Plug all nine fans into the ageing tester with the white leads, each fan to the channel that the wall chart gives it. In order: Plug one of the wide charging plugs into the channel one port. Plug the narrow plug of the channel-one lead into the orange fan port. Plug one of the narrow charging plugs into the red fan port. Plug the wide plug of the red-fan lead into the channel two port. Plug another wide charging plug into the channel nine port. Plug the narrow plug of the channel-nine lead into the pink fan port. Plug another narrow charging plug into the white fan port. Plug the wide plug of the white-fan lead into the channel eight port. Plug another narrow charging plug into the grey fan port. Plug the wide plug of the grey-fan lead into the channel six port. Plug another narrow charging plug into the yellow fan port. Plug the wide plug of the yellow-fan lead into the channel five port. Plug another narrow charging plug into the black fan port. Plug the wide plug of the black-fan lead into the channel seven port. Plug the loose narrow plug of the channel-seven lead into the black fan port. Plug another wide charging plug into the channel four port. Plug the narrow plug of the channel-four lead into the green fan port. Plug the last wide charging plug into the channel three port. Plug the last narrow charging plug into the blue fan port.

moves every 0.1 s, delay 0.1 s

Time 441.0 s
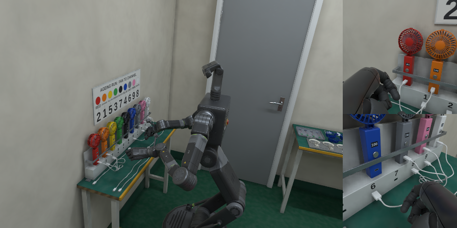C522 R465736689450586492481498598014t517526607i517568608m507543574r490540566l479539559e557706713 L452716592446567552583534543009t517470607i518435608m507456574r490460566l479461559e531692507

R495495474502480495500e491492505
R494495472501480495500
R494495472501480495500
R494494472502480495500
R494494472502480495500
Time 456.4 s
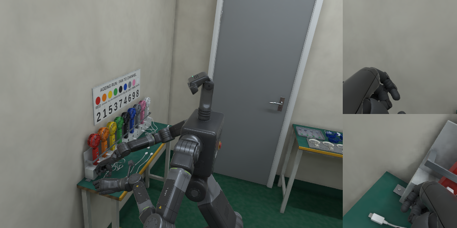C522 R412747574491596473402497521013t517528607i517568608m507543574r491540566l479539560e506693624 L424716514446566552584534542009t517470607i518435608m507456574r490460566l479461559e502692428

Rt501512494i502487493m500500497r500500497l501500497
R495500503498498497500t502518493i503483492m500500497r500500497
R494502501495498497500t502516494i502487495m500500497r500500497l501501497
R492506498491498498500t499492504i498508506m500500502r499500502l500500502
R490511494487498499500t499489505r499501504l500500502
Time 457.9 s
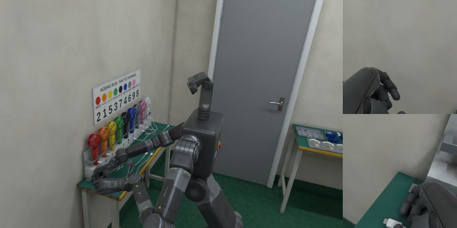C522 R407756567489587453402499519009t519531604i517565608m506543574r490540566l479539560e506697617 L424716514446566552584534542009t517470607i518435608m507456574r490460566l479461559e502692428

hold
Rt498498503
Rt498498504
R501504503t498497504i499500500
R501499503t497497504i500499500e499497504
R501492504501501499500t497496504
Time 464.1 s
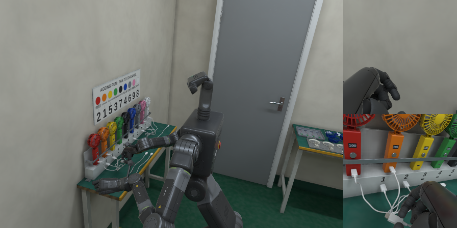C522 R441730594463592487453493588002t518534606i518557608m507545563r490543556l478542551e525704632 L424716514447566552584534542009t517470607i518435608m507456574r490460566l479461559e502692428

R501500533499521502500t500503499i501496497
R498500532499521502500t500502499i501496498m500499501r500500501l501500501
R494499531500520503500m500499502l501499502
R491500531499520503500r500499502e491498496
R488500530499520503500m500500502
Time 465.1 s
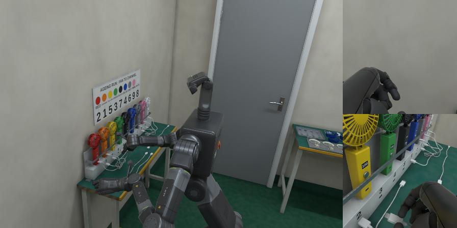C522 R434730625454588513520496598002t518534606i519557608m507544566r490542558l479541553e520704627 L424716514447567552584534542009t517470607i518435608m507456574r490460566l479461559e502692428

R486509523499512502500
R489508517499509502500
R494505511500506501500t500503498i501495497
Rt500502499i501496498m500500499
hold
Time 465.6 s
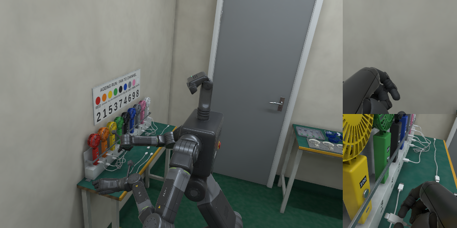C522 R428735635455587521539497592002t518534606i519557608m507544566r490542558l479541553e514702623 L424716514447567552584534542009t517470607i518435608m507456574r490460566l479461559e502692428

Rm499500500
Rm500500501
hold
hold
R497500502t500501499i500497498r500500501l500500501
R493500504499499500500m500500501
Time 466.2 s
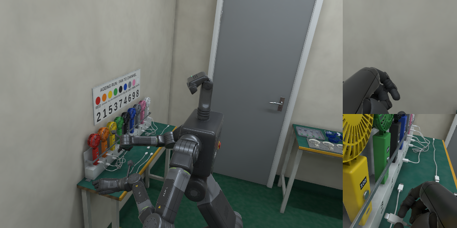C522 R428735635456587522540497592002t518534606i519557608m507544566r490542558l479541553e514702623 L424716514447567552584534542009t517470607i518435608m507456574r490460566l479461559e502692428

R489499505r500500501e491491501
R487499506499498499500m500499502r500500501l501500501
R489499506
R493500504
R497500502499500500500
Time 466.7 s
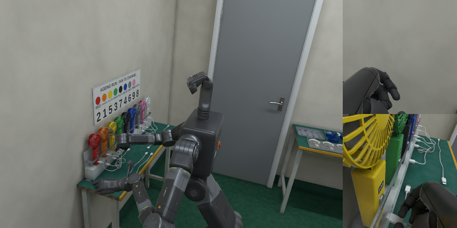C522 R422735637456588520538498593001t518534606i519557608m507543568r490542560l479541554e510698623 L424716514447567552584534542009t517470607i518435608m507456574r490460566l479461559e502692428

hold
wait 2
R500498501
R499498501
R498498501
hold
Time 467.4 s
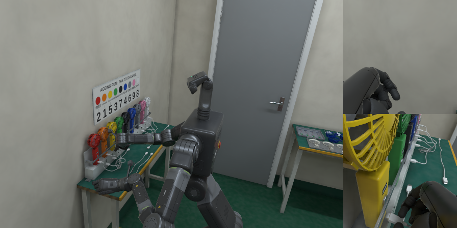C522 R421735638456588519538498593001t518534606i519557608m507543568r490542560l479541554e509697622 L424716514447567552584534542009t517470607i518435608m507456574r490460566l479461559e502692428

R500497501
R500496501
R500494501
R501494501
R501496501
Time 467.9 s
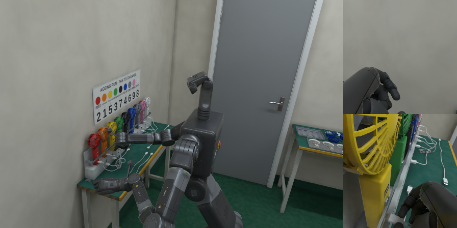C522 R421733637456588519538499593001t518534606i519557608m507543568r490542560l479541554e509697622 L424716514447567552584534542009t517470607i518435608m507456574r490460566l479461559e502692428

hold
hold
Rt500503499i501495497r500499501
Rt500507497i502492495m500501499r500500499
Rt500509496i502489494m500501498r500500498l500500498
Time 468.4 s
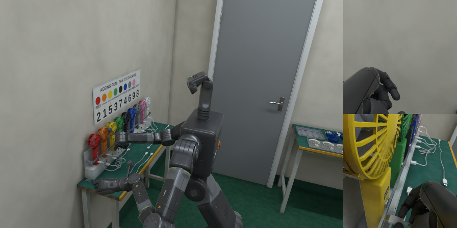C522 R421733638456588519538499593001t518534606i519557608m507543568r490542560l479541554e509697622 L424716514447567552584534542009t517470607i518435608m507456574r490460566l479461559e502692428

Rm500500497
Rt501511495m500500497r500501497
Rt501509495i502490494l500501498
Rm500501498
hold
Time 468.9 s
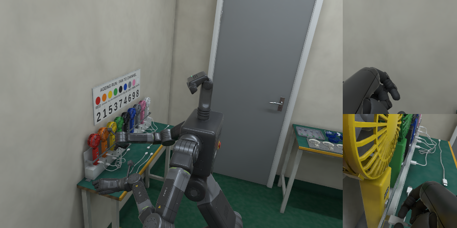C522 R421733638456588519538498593002t517534607i518557608m507544564r490542557l478541552e509697622 L424716514447567552584534542009t517470607i518435608m507456574r490460566l479461559e502692428

R499499501499501501500
R498499502498502501500
R497499502498502501500
R497499502498502501500t501510495i502489494r500501499
R496499502497503502500t502512494i503487492
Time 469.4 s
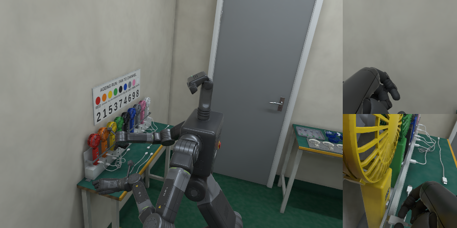C522 R420733638456588519540501592002t517534606i518557608m507545563r490543556l478542551e508696622 L424716514447567552584534542009t517470607i518435608m507456574r490460566l479461559e502692428

R496499503t502514493i503486491
R497500503498502501500t503516491i504484489
Rt504518490i504482488
R497499501t504520488i504481486
R497499501
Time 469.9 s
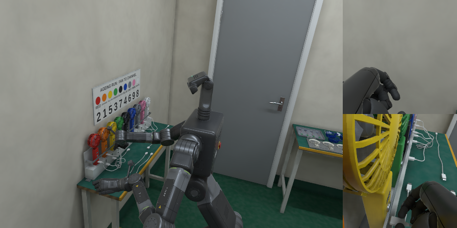C522 R420733638455588517543504590002t516534606i518557608m507545563r490543556l478542551e507696621 L424716514447566552584534542009t517470607i518435608m507456574r490460566l479461559e502692428

hold
hold
R495499502500500501500
R494499502500501502500
R493499503500502503500
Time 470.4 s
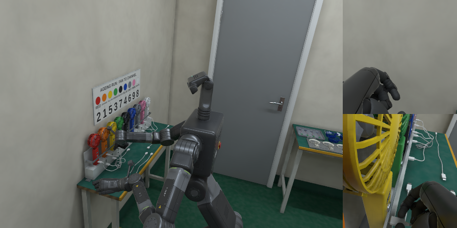C522 R420733638455588518543504590002t515534606i519557608m507545563r490543556l478542551e507696621 L424716514447566552584534542009t517470607i518435608m507456574r490460566l479461559e502692428

R493499503500502502500
R492498503500502502500
R493498503500502502500t507519489
hold
hold
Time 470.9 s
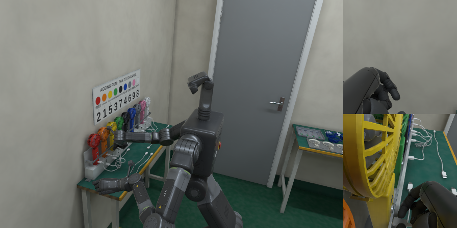C522 R418733639453586519547506588001t513535606i519557608m507545563r490543556l478542551e506695620 L424716514446566552584534542009t517470607i518435608m507456574r490460566l479461559e502692428

hold
R497499502500496500500t504510495i501489494
R499499502500492500500t499500500i500499500
Rt500499500i501501500
R500500501500497501500t500498500i501502500
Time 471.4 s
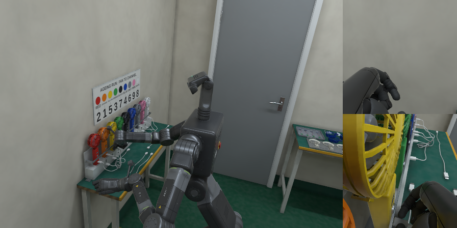C522 R418733639452586517543506590002t514534606i518557609m507545563r490543556l478542551e507696621 L424716514447566552584534542009t517470607i518435608m507456574r490460566l479461559e502692428

R501501500501498501500t500497501i500503500
R504502499503498502500t501496500i500506499m500499502r500499502l500499501
R505504499505497504500t502498500i499504499m500499506r500498504l500499504
R506505498506497505500t503499500r500496505l500499503
R506505499505497504500m500500506r500498506l501499505
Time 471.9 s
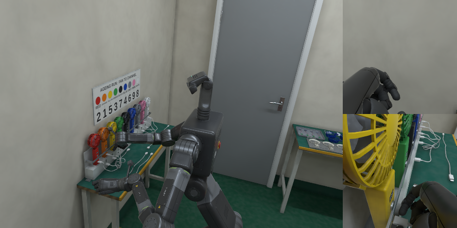C522 R418734638449584518538503593008t515530606i519563608m507544565r490542558l478541552e510698622 L424716514447567552584534542009t517470607i518435608m507456574r490460566l479461559e502692428

R504503499503498503500m500500506r500500504
Rr500501503l500500503
R501500500t501500500r500500502l500500502
Rr500500502l500499502
Rl500500501
Rl501500501
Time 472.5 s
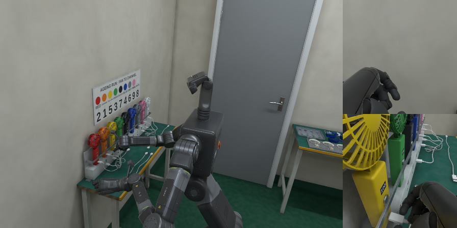C522 R419735638445581521535500594008t517530607i518563608m507544574r490540565l478539559e513701623 L424716514447567552584534542009t517470607i518435608m507456574r490460566l479461559e502692428

R501500501501500503500t500505500i500495500r500500501
R501500501502502506500
R501500501502503507500i500495500
Rt500499500i501495500
Rt501505497i501493497m500500499r500500499l500500499
Rt502513492i503487492m500500497r500500497l500500497
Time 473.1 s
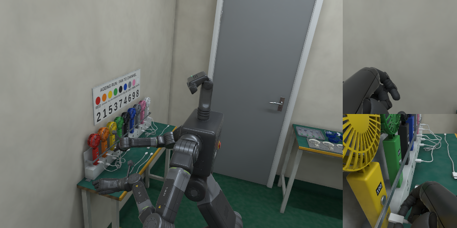C522 R419735638440576524538501593002t517534607i518558608m507544574r490540566l479539559e514702623 L424716514447567552584534542009t517470607i518435608m507456574r490460566l479461559e502692428

R501499501500499498500t503521487i504482487
R501498501498498494500m500500497r500500497l500500497
R500497502496498494500t502519489i504483489m500500497r500500497
R498497502494501498500m500500497l501501498
R496498503494504501500i504482489m500500497r500500497l501501498
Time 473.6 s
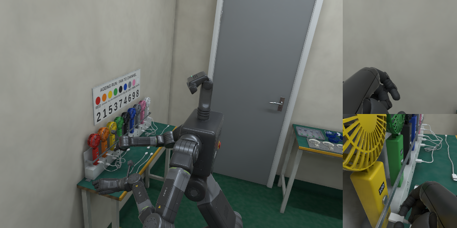C522 R419735638444580520536502593000t518535606i519556607m507544569r490540562l479540555e513701623 L424716514447567552584534542009t517470607i518435608m507456574r490460566l479461559e502692428

R495498503493505503500
R495498503495503503500m500500497r500500497l500500498
R495498503497502502500
Rm500500497r499501498l500500498
hold
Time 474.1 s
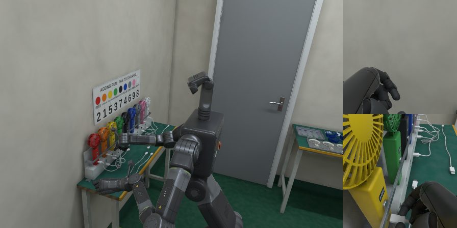C522 R419735638443580517541510591000t515536606i519556607m507544565r491540558l479540553e512700622 L424716514446566552584534542009t517470607i518435608m507456574r490460566l479461559e502692428

hold
R494498503499501501500m500501499r500501499l500501499
R493498504498502501500
R492498504498503501500e492493500
R492498505498503500500r500501499
R492498505
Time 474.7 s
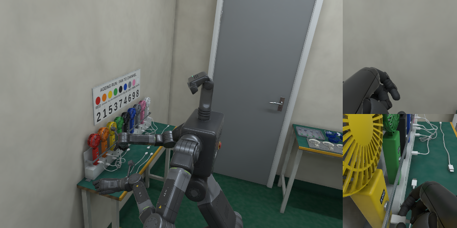C522 R419735638443580517543512589000t514536605i519557607m507545563r490542557l478542551e511700622 L424716514446566552584534542009t517470607i518435608m507456574r490460566l479461559e502692428

hold
hold
hold
hold
R494498502500501501500
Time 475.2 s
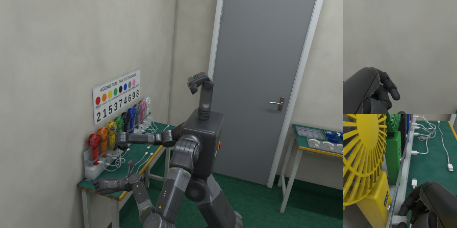C522 R418735639443581517545513588000t513537604i519556607m507545563r490542556l478542551e510699622 L424716514446566552584534542009t517470607i518435608m507456574r490460566l479461559e502692428

R493498501500502500500
R493498501499503500500
R492498501499503500500
hold
R493498502
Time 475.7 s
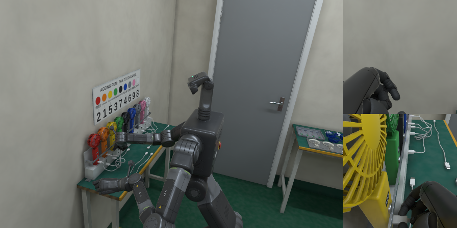C522 R417735639445581519549513586000t513537604i519557607m507545563r490542556l478542551e508698620 L424716514446566552584534542009t517470607i518435608m507456574r490460566l479461559e502692428

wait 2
R496498501501497500500
R499499500502495500500
R501499499502494499500
R503499499502495499500
hold
